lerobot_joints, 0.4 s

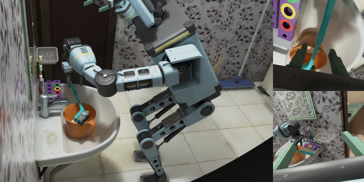R joints 20 49 58 126 -64 65 -28, 413 -411 328, 75 66 -7, 66 -75 -2, 110. L joints 111 3 -76 75 70 -114 173, 537 17 77, -5 25 -97, -97 -25 -1, 50. Torso joints 274. Base. Camera 608 1328 1027, -24 -77 -59, -97 21 12
{"right_j1.pos": 20.4, "right_j2.pos": 48.6, "right_j3.pos": 57.5, "right_j4.pos": 126.4, "right_j5.pos": -63.7, "right_j6.pos": 64.6, "right_j7.pos": -27.5, "right_grip.pos": 100, "left_j1.pos": 110.9, "left_j2.pos": 2.6, "left_j3.pos": -75.6, "left_j4.pos": 74.7, "left_j5.pos": 69.7, "left_j6.pos": -113.7, "left_j7.pos": 173.0, "left_grip.pos": 46, "t1.pos": 273.8, "forward.pos": 0.0, "left.pos": 0.0, "turn_left.pos": 0.0}

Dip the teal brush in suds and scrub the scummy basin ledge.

{"right_j1.pos": 20.4, "right_j2.pos": 48.6, "right_j3.pos": 57.5, "right_j4.pos": 126.4, "right_j5.pos": -63.7, "right_j6.pos": 64.6, "right_j7.pos": -27.6, "right_grip.pos": 100, "left_j1.pos": 108.5, "left_j2.pos": 2.2, "left_j3.pos": -77.0, "left_j4.pos": 73.3, "left_j5.pos": 67.5, "left_j6.pos": -111.2, "left_j7.pos": 172.2, "left_grip.pos": 40, "t1.pos": 273.8, "forward.pos": 0.0, "left.pos": 0.1, "turn_left.pos": 0.0}
